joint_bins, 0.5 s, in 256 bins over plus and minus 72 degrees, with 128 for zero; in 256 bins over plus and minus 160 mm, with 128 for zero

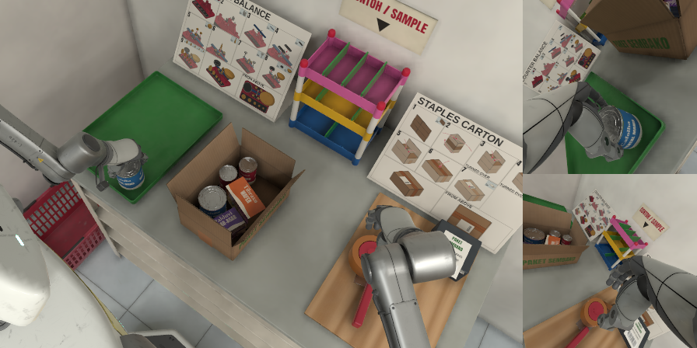R joints 31 63 -34 120 62 -62 14, 601 -277 1122, 0 0 -100, 78 63 0, 59, tips 12 13 134, 25 88 136, 7 89 136, -12 89 131. L joints 31 75 -94 115 -13 -47 91, 440 379 890, 0 22 -98, -97 22 5, 47, tips 11 -6 134, 16 -91 136, 7 -47 77, -11 -43 68. Torso joints 927. Base. Camera 123 -284 2024, 42 28 -86, 64 -76 6

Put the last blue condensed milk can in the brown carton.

128 128 128 128 128 128 128 146 128 128 128 128 128 128 128 128 128 128 128 128 134 139 129 145 137 124 121 77 129 127 128 129 129 127 128 128 123 128 127 123 128 128 128 128
